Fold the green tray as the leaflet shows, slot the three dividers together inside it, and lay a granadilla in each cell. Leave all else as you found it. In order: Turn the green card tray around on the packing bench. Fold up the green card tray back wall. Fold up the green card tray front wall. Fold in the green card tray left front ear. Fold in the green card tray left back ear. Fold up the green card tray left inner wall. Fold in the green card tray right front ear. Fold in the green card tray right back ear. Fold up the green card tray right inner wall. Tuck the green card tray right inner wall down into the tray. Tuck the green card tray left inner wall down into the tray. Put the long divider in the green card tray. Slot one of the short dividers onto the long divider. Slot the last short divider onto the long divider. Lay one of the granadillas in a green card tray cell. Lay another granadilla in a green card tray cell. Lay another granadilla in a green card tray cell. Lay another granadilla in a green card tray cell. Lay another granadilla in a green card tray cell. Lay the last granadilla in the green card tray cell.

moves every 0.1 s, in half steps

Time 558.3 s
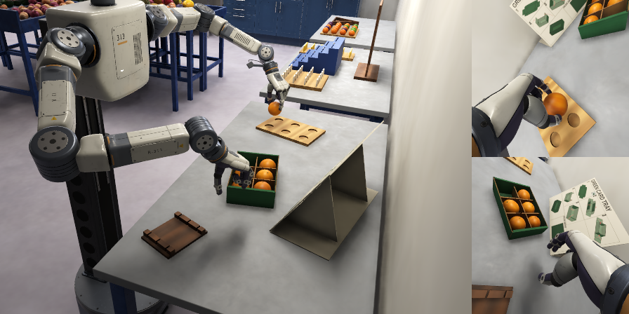C530 R503657482500600500585500553060t515509624i523584625m506584625r490541566l478539560e407610439 L549663647500600501440499580034t515487625i515421626m506455563r490458556l478458551e466583694

L453496374
L454496376
L456496376
L456500376e532518478
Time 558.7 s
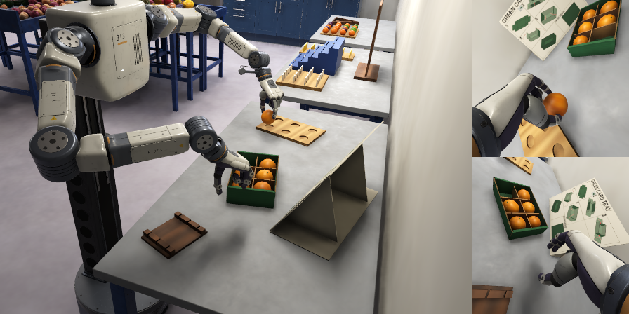C530 R503657482500600500585500553060t515509624i523584625m506584625r490541566l478539560e407610439 L539662623500600500440499580034t515487625i515421626m506455563r490458556l478458551e469585692

L456502376e539522471
L454502378
L454504376
L456504376
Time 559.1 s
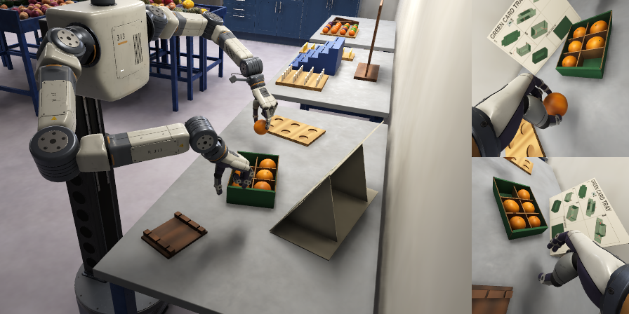C530 R503657482500600500585500553060t515509624i523584625m506584625r490541566l478539560e407610439 L531662598500600500440500580034t515487625i515421626m506455563r490458556l478458551e477591686

L456504378
L454504378
L457504384e550548426
L462504396e544542429
